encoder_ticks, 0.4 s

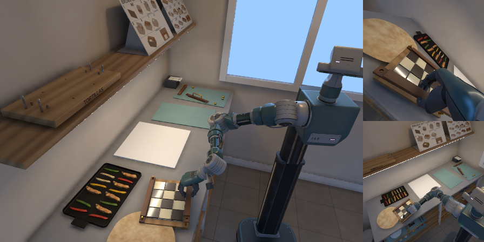R joints -43 51 39 114 23 -94 88, 255 -580 80, -4 0 -100, -6 -100 0, 18, tips 14 29 124, 24 62 126, 7 63 125, -10 42 56, -22 41 51. Torso joints 797. Base. Camera 1089 -591 1009, -84 -4 -53, -6 100 3
1563,2633,2488,3341,2312,983,3053,18,14,29,124,24,62,126,7,63,125,-10,42,56,-22,41,51,797,0,0,2048

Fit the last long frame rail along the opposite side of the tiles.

1572,2628,2464,3333,2291,991,3073,3,18,52,116,21,48,121,6,52,120,-10,42,56,-21,41,52,797,0,0,2048
